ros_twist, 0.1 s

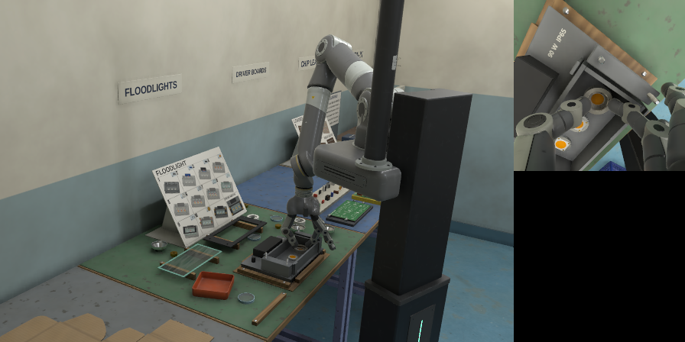R 327 20 64, -2 -2 -100, -55 -84 3, 23, tips 0 -24 175, 30 96 176, 0 23 179, -30 101 174. Base. Camera -852 1114 830, 76 -57 -31, -59 -81 4

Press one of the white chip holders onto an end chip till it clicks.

twist: {linear: {x: 0.007, y: 0.001, z: 0.023}, angular: {x: 0.00, y: 0.00, z: 0.00}}
gripper: {position: 0.009}
thumb: {thumb_x: 0.000, thumb_y: 0.000, thumb_z: 0.000}
index: {index_x: 0.000, index_y: 0.000, index_z: 0.000}
middle: {middle_x: 0.000, middle_y: 0.000, middle_z: 0.000}
ring: {ring_x: 0.000, ring_y: 0.000, ring_z: 0.000}
cmd_vel: {linear: {x: 0.000, y: 0.000}, angular: {z: 0.00}}
